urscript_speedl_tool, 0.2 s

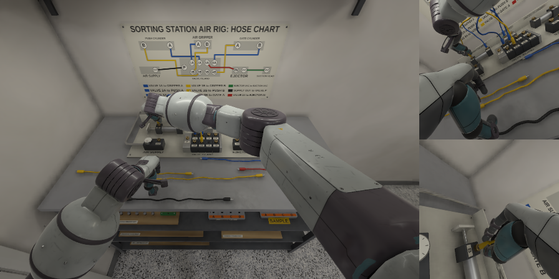R -290 570 736, 13 91 39, -71 -19 67, 0, tips 20 44 153, 34 70 155, 8 57 152. L -209 577 350, 0 100 5, 10 5 -99, 35, tips 23 -20 140, 23 -96 142, 9 -54 93. Base. Head 0 45. Camera 666, 0 71 71, 100 0 0

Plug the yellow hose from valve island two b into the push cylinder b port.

speedl(in_tool([0.004, -0.009, 0.022, -0.05, 0.04, 0.03]), a=5) # right
rq_move(255) # right
set_thumb([0.005, 0.027, -0.010]) # right
set_index([-0.002, -0.013, -0.006]) # right
set_middle([-0.003, -0.013, -0.007]) # right
speedl(in_tool([0.000, 0.000, 0.000, 0.00, 0.00, 0.00]), a=5) # left
rq_move(180) # left
set_thumb([0.000, 0.000, 0.000]) # left
set_index([0.000, 0.000, 0.000]) # left
set_middle([0.000, 0.000, 0.000]) # left
set_base([0.000, 0.000, 0.00])
set_head([0.00, 0.00])
